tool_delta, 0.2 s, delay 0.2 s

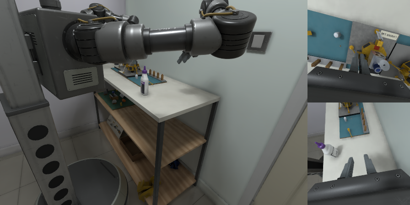R 160 126 808, -35 76 56, 81 -6 59, 31. L -144 216 1186, 0 100 0, -55 0 83, 5. Camera 1146, 2 43 90, 100 -4 0

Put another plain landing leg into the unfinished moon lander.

R500500500 L500501508500500500503
